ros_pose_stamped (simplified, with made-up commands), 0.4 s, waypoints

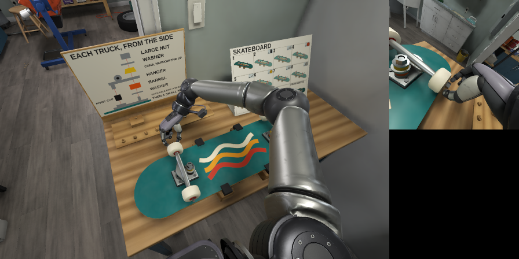R 472 -110 109, -34 6 -94, 2 100 5, 13, tips 13 21 104, 12 58 105, 6 37 63, -8 34 56. Base. Head -25 52. Camera 119 -34 636, 56 -26 -79, -42 -91 0
pose: {position: {x: 0.4715, y: -0.1097, z: 0.1092}, orientation: {x: -0.006, y: -0.985, z: -0.029, w: 0.173}}
gripper: {position: 0.0135}
thumb: {thumb_x: 0.0127, thumb_y: 0.0211, thumb_z: 0.1042}
index: {index_x: 0.0124, index_y: 0.0576, index_z: 0.1053}
middle: {middle_x: 0.0056, middle_y: 0.0369, middle_z: 0.0628}
ring: {ring_x: -0.0081, ring_y: 0.0339, ring_z: 0.0556}
base: {forward: 0.0000, left: 0.0000, turn_left: 0.000}
head: {pan: -0.435, tilt: 0.906}

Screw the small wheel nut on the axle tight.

pose: {position: {x: 0.4694, y: -0.1089, z: 0.1087}, orientation: {x: -0.009, y: -0.985, z: -0.015, w: 0.172}}
gripper: {position: 0.0036}
thumb: {thumb_x: 0.0127, thumb_y: 0.0270, thumb_z: 0.1043}
index: {index_x: 0.0136, index_y: 0.0488, index_z: 0.1053}
middle: {middle_x: 0.0056, middle_y: 0.0367, middle_z: 0.0623}
ring: {ring_x: -0.0081, ring_y: 0.0339, ring_z: 0.0553}
